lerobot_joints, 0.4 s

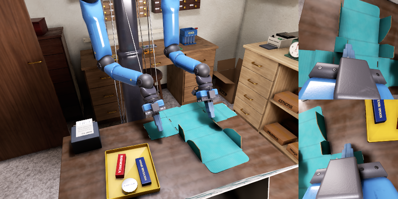R joints -24 2 94 -15 -59 31, 555 -53 930, 64 5 -77, -3 -100 -8, 0. L joints 3 -2 98 8 -57 -4, 562 211 929, 64 -9 -77, -3 -100 9, 0. Torso joints 804. Base. Camera 1208 -307 1536, -80 26 -54, 34 94 -5
{"right_j1.pos": -24.4, "right_j2.pos": 1.7, "right_j3.pos": 94.0, "right_j4.pos": -14.8, "right_j5.pos": -58.7, "right_j6.pos": 31.2, "right_grip.pos": 0, "left_j1.pos": 2.5, "left_j2.pos": -2.3, "left_j3.pos": 98.2, "left_j4.pos": 7.9, "left_j5.pos": -56.8, "left_j6.pos": -4.4, "left_grip.pos": 0, "t1.pos": 803.7, "forward.pos": 0.0, "left.pos": 0.0, "turn_left.pos": 0.0}

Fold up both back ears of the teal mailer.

{"right_j1.pos": -14.6, "right_j2.pos": -1.7, "right_j3.pos": 100.4, "right_j4.pos": -5.0, "right_j5.pos": -69.8, "right_j6.pos": 17.7, "right_grip.pos": 0, "left_j1.pos": 13.0, "left_j2.pos": -0.3, "left_j3.pos": 98.5, "left_j4.pos": 11.1, "left_j5.pos": -70.5, "left_j6.pos": -14.4, "left_grip.pos": 0, "t1.pos": 803.8, "forward.pos": -0.1, "left.pos": 0.1, "turn_left.pos": 0.0}
